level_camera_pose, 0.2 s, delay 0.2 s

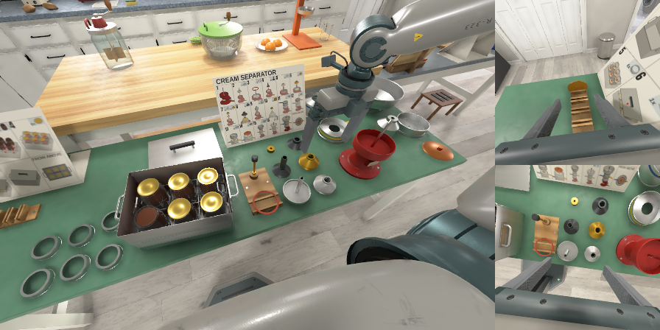R 228 392 388, 0 100 0, 95 0 32, 128. L -895 560 239, -67 70 -23, -32 0 95, 82. Base. Camera 652, 0 79 61, 100 0 0
R557598347500600500595500532128 L276640310433570477468500595082 B500500500

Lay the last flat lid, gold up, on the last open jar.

L269645308430567477469500595082
